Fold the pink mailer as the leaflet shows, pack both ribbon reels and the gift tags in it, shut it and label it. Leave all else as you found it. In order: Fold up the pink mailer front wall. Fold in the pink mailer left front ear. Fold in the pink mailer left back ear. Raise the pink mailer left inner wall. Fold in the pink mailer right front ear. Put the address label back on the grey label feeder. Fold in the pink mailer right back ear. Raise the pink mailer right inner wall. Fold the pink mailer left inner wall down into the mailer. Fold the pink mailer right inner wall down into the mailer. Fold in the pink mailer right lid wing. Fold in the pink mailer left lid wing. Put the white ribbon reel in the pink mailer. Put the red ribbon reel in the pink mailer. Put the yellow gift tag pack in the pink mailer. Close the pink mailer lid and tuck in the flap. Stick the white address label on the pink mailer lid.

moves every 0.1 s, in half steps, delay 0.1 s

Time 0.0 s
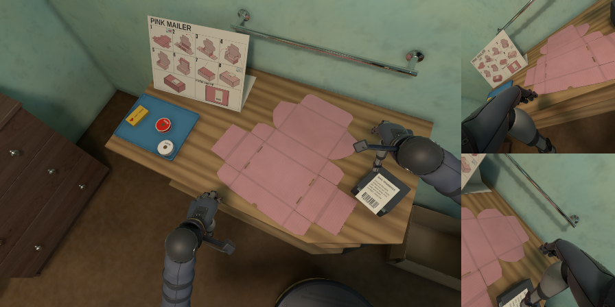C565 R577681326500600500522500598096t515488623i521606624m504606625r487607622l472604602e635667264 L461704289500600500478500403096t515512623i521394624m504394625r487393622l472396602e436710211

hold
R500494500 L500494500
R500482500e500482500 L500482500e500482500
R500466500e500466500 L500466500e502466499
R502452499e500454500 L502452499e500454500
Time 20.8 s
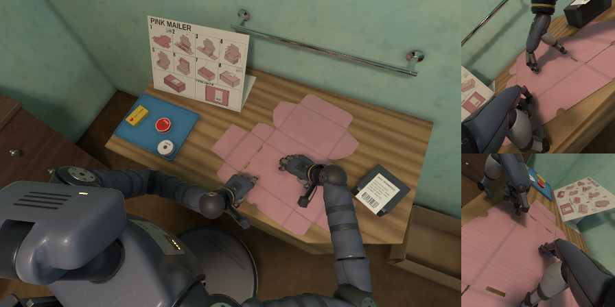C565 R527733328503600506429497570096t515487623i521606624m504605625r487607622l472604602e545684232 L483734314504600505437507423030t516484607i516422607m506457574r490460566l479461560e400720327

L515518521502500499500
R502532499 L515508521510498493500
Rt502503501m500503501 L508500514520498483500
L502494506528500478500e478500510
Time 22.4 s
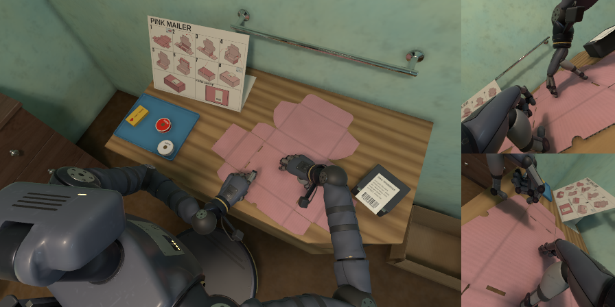C565 R527733328503600507429497570096t515487623i521606624m504606625r487607622l472604602e545684232 L489723322532586540445551434030t516484607i516422607m506457574r490460566l479461560e398718332

L533490540478500518500
L534496545477500519500
L536500548478500518500
L539508549481500515500
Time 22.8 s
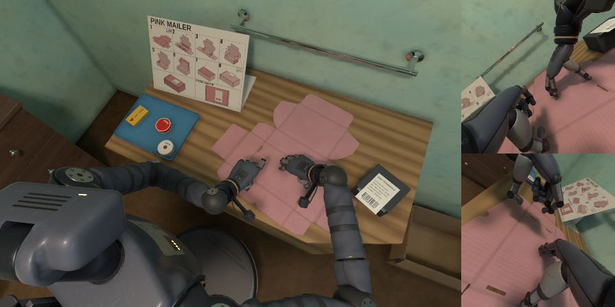C565 R527733328503600507429497570096t515488623i521606624m504606625r487607622l472604602e545684232 L495721329520595525440532427030t516484607i516422607m506457574r490460566l479461560e406715334

L538514547484500511500e528482515
L534520542490500507500
Rt501505502 L530522535497500502500
L519518523
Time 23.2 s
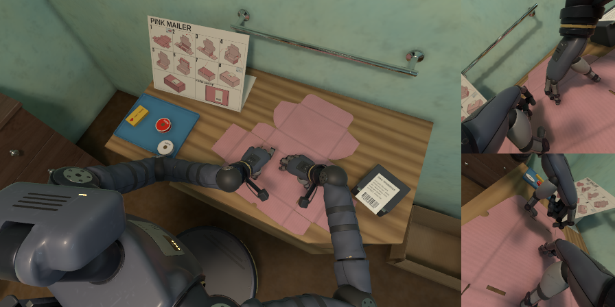C565 R527733328503600507429497570096t515488623i521606624m504606625r487607622l472604602e545684232 L502724337513598516438521424030t516484607i516422607m506457574r490460566l479461560e410713336

hold
hold
hold
hold
hold
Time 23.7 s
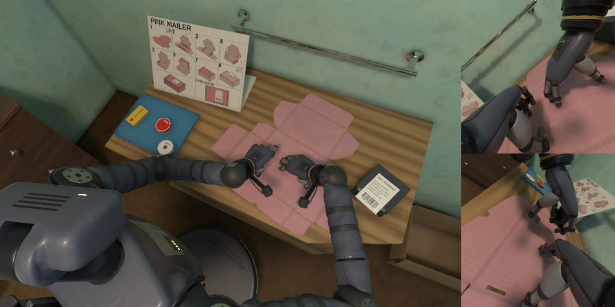C565 R527733328503600507429497570096t515488623i521606624m504607625r487607622l472604602e545684232 L504725339514598516438521424030t516484607i516422607m506457574r490460566l479461560e410713336

L503504505
L505506507
Rt502505502 L505506507
hold
hold
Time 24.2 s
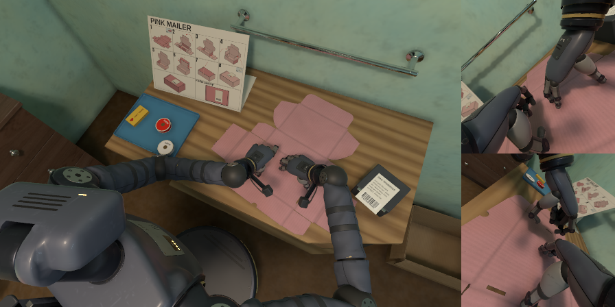C565 R527733328503600507429497570096t515488623i521606624m504606625r487607622l472604602e545684232 L504725339513598516438521424030t516484607i516422607m506457574r490460566l479461560e410713336

hold
L493470493497500502500
R499534498 L481442479493500505500
L463458458493500507500
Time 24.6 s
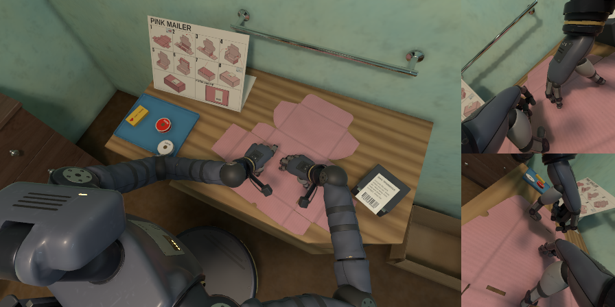C565 R527733328502600507429497570096t515488623i521606624m504606625r487607622l472604602e545684232 L502719337512598514438519424030t516484607i516422607m506457574r490460566l479461560e412712336

L448494439493500507500e489514484
L439520430493500507500e474522477
L440532432493500507500e468526471
L448550439493502507500e461528471
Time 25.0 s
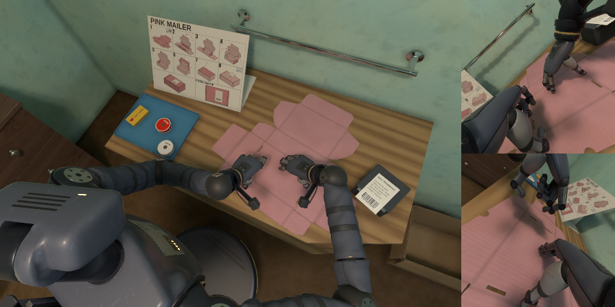C565 R527733328503600507429497570096t515488623i521606624m504606625r487607622l472604602e545684232 L489720322508599510437513423030t516484607i516422607m506457574r490460566l479461560e408716332

Rt502504501 L460564453493500505500e456526475
L479570473493500505500
L494568492493500505500
Rt501503501 L503558505
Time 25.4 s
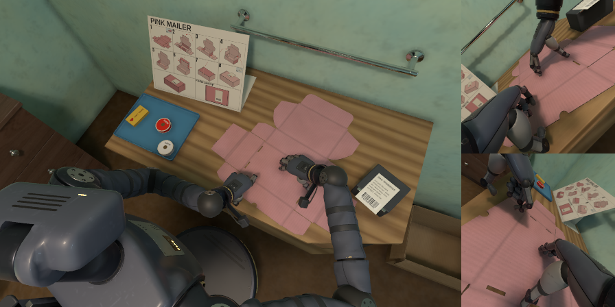C565 R527734328502600507429496570096t515488622i521606624m504606625r487607622l472604602e545684232 L483734315505600506437508423030t516484607i516422607m506457574r490460566l479461560e399720327

Rt501501500 L508544511
Rt501499500 L514526520
Rt501498499 L517516525503500500500
Rt501496498 L515510521513500491500t501501500
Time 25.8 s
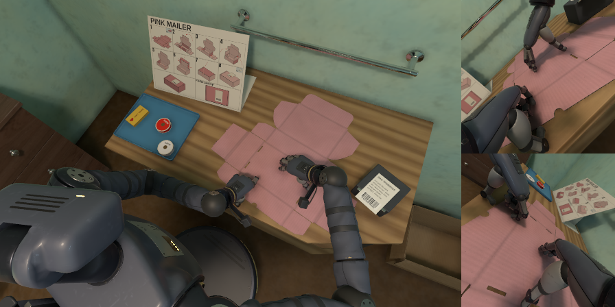C565 R527734328502600508429496570096t514487622i521606624m503606625r487607622l472604602e545684232 L485738317505600505436507423030t515484607i516422607m506457574r490460566l479461560e398720327

L508502514523500481500
R500534497m500505500 L504498512530500477500t502499500e476500512
Rt502497499 L504494509532500475500e479498512
Rm501506500 L504492509531498474500t501497499e479498508
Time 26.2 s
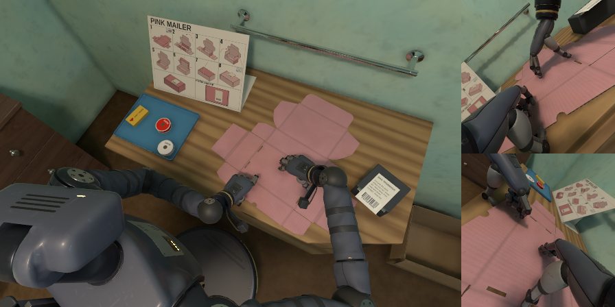C565 R526734328502600508429496570096t514486621i521606624m503606625r487607622l472604602e545684231 L486736317517596521438527426032t516487608i516422607m506457574r490460566l479461560e396720328

L505490507531500474500e482498505
L503486505531500474500t501496499
Rm502505501 L502484503529500475500
L507478507519500485500
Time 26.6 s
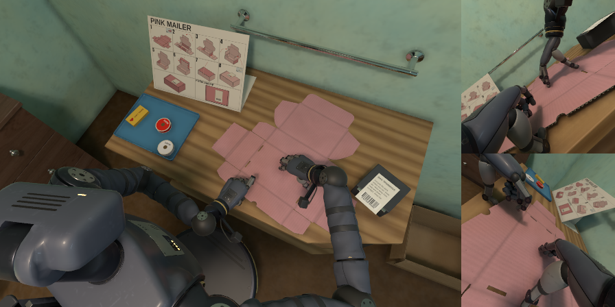C565 R527734328502600508429496571096t515485621i521606624m503607625r487607622l472604602e545684231 L486732318535584542446555436031t516485608i516422607m506457574r490460566l479461560e391720329

Rt502498499 L513472515t500496498
Rm503505501 L518464522498498501500
L524464527493498505500e528490515
L530470533487498509500
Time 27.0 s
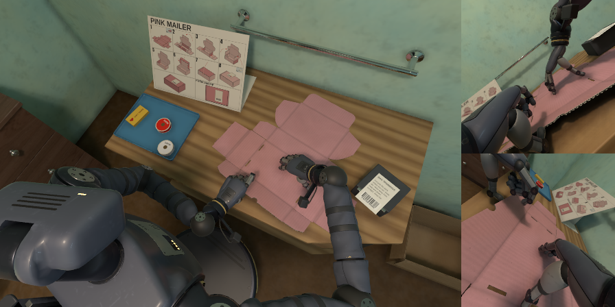C565 R527734328502600508430496571096t515486621i521606624m502609625r487607622l472604602e545684231 L487725320535583542446555436030t515484607i516422607m506457574r490460566l479461560e394719331

Rm504502501 L535478539481498515500t502497499
Rt503498499m504501501 L538488544478500518500
Rm505500501 L542496549478500518500t503499500
L541500552478498518500t502500500
